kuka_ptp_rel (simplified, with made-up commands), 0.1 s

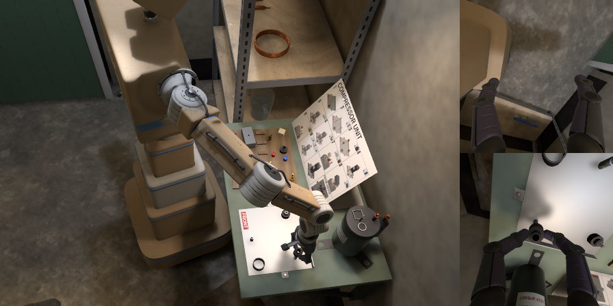R joints 75 72 -116 62 -51 14 -5, 274 -635 873, -1 0 -100, -2 100 0, 21, tips 0 -20 145, 0 18 146. L joints -19 42 -66 67 -3 -30 4, -72 401 620, -13 10 -99, -33 93 14, 126, tips 0 75 146, 0 -74 147. Torso joints 622. Base. Camera -159 -961 2181, 23 49 -84, 93 -37 4

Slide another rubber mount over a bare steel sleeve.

R: PTP_REL {A1 -0.24, A2 -0.70, A3 -1.15, A4 -0.62, A5 1.25, A6 0.64, A7 0.69}
R: GRIP(6.2)
L: PTP_REL {A1 -0.16, A2 0.35, A3 0.04, A4 0.70, A5 0.02, A6 -0.32, A7 0.08}
SET_torso({t1 -1.6})
